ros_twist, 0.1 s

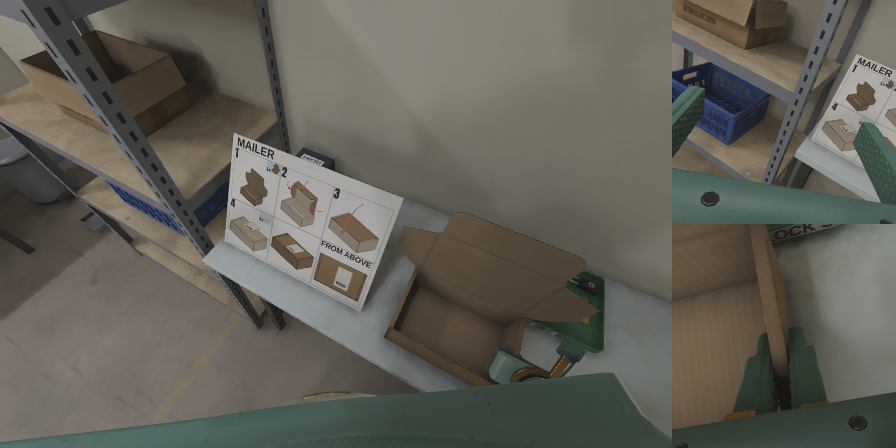R 199 -374 56, 51 -35 -79, -57 -82 -1, 9. L 196 492 326, 98 -16 -10, -15 -99 6, 110. Base. Camera 102 -7 693, 58 -6 -81, -10 -100 0

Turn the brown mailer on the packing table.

right_twist: {linear: {x: -0.023, y: -0.024, z: 0.001}, angular: {x: 0.02, y: 0.00, z: 0.47}}
right_gripper: {position: 0.007}
left_twist: {linear: {x: 0.000, y: 0.000, z: 0.000}, angular: {x: 0.00, y: 0.00, z: 0.00}}
left_gripper: {position: 0.110}
cmd_vel: {linear: {x: 0.000, y: 0.000}, angular: {z: 0.00}}
